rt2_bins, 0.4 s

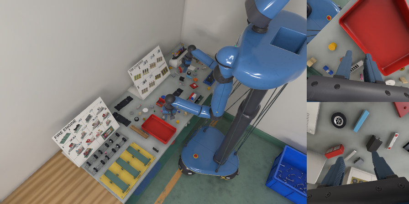R 538 -226 97, 15 14 -98, -65 76 1, 62. L 338 318 103, 0 0 -100, 77 64 0, 29. Base. Camera -119 1117 1444, 37 -50 -78, -80 -60 0

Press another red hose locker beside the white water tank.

0 165 90 116 134 120 162 87 128 128 128 128 128 128 176 128 128 128
